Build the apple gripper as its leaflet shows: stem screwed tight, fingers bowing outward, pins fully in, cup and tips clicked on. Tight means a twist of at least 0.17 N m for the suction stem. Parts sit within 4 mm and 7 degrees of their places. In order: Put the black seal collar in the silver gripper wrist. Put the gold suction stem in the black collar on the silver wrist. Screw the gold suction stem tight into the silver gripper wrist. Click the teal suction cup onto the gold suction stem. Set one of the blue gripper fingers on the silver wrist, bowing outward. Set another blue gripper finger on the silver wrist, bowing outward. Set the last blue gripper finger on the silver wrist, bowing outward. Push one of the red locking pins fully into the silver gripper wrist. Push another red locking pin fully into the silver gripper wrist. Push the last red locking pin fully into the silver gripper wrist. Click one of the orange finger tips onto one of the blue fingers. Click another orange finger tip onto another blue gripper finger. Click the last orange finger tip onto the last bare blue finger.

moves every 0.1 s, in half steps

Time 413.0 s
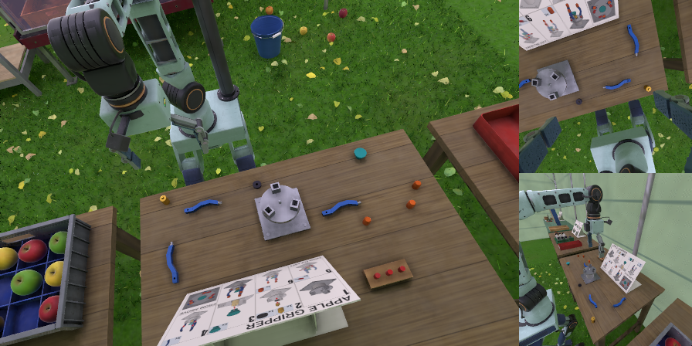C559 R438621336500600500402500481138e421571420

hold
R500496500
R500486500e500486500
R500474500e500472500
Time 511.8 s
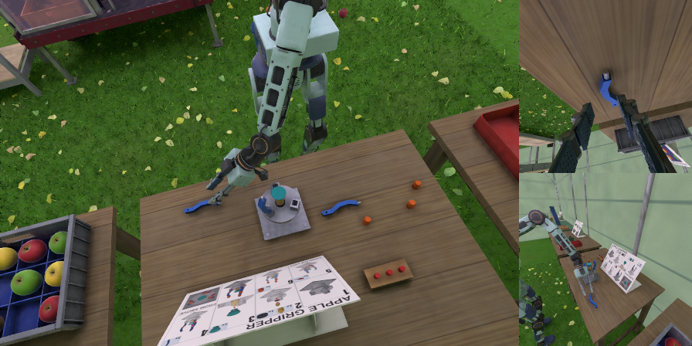C559 R437703352431571484522500403039e512585412

R467538491
R469534491498498498500
R473528493
R479524494
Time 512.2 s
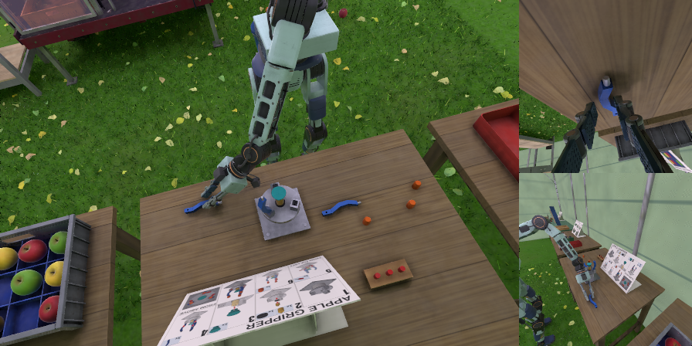C559 R431710351432571484523499403030e508592409

R490514497
R496504498
hold
R500500500500500500470
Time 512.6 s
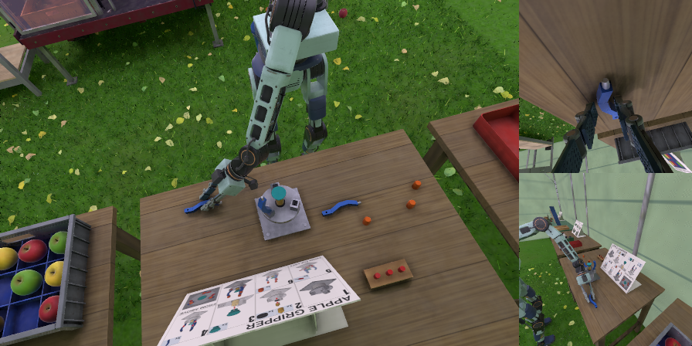C559 R429712350432571483523499403030e507594408

hold
hold
hold
hold
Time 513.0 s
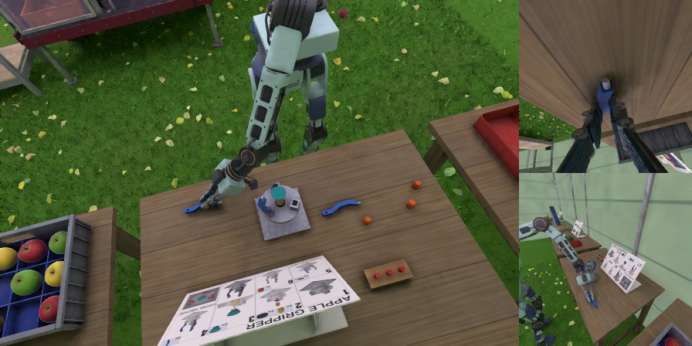C559 R429712350432571483523499403013e507594408

hold
R500498500
R500486500
R500470500
R500458500
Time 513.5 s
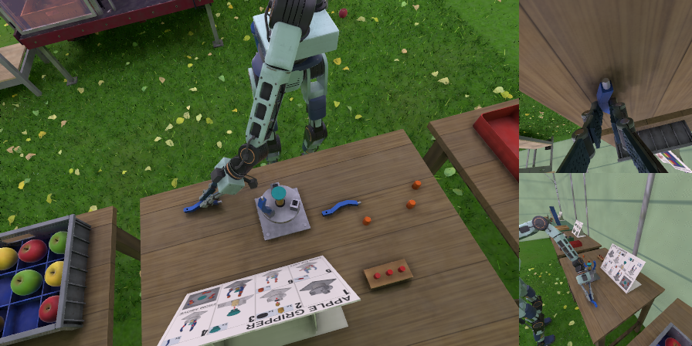C559 R429709350432571483523499403013e507591409

R500454502
R500460500
R500472500
R500486500
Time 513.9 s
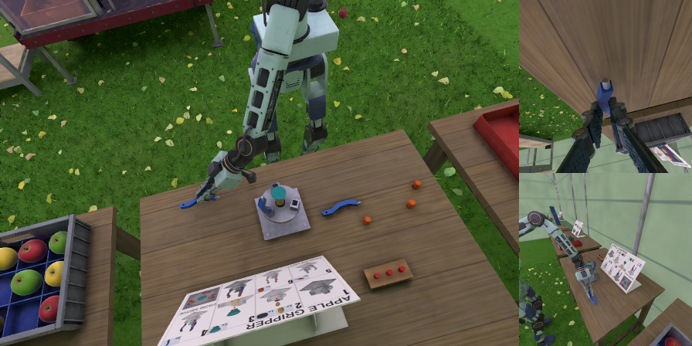C559 R429701350432571483523499403013e506585412

hold
hold
hold
R508494501501500494500
